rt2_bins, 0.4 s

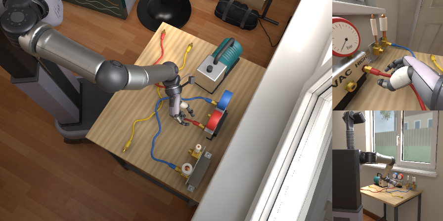R 537 -350 59, 64 -39 -66, -56 -82 -5, 16, tips 13 20 104, 13 59 105, 6 37 60, -8 33 55. Base. Camera 441 -689 1101, 1 35 -94, 100 -9 -2

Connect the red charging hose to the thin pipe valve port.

0 124 133 141 128 128 134 199 128 128 128 128 127 129 128 127 129 128 128 127 128 128 128
